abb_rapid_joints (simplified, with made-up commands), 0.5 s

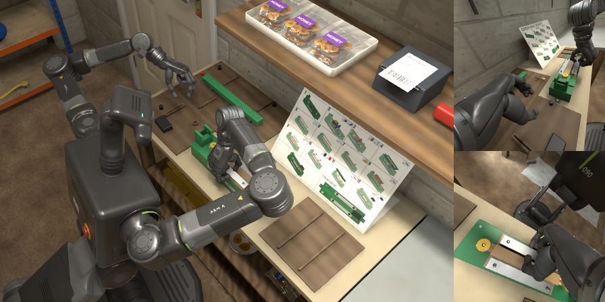R joints 122 16 -99 101 120 -92 -103, 418 -39 873, 40 -6 -92, -91 -14 -39, 8, tips 17 30 107, 18 61 108, 6 45 63, -10 43 56, -22 42 51. L joints 102 93 -76 112 132 -61 -8, 418 310 948, -12 -51 -85, -85 49 -18, 35, tips 15 -22 124, 23 -72 125, 6 -72 125, -10 -40 66, -22 -39 59. Torso joints 149. Base. Camera -15 -746 2000, 32 55 -77, 86 -51 0
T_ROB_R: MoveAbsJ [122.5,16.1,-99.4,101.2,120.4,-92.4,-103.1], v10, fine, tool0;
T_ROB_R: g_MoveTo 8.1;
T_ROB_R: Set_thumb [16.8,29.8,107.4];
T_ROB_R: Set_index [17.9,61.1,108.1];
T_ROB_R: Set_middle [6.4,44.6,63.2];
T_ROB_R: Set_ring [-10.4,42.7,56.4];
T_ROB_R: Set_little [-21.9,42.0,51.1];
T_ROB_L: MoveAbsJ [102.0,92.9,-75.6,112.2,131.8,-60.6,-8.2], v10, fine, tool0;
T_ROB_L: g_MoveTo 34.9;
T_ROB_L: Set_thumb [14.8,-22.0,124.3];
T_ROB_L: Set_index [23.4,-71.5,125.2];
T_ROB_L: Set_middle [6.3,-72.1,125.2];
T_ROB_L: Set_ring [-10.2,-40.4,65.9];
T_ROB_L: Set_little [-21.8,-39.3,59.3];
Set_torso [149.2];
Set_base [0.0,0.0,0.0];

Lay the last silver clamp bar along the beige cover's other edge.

T_ROB_R: MoveAbsJ [122.0,16.0,-99.5,101.2,120.1,-92.1,-103.1], v10, fine, tool0;
T_ROB_R: g_MoveTo 0.0;
T_ROB_R: Set_thumb [17.2,35.1,103.2];
T_ROB_R: Set_index [19.1,52.8,104.5];
T_ROB_R: Set_middle [6.4,44.7,63.8];
T_ROB_R: Set_ring [-10.1,42.6,56.7];
T_ROB_R: Set_little [-21.4,41.9,51.4];
T_ROB_L: Set_thumb [14.6,-22.3,124.3];
T_ROB_L: Set_index [23.4,-71.1,125.2];
T_ROB_L: Set_middle [6.3,-71.7,125.2];
T_ROB_L: Set_little [-21.5,-39.3,59.4];
Set_base [0.2,0.1,0.0];
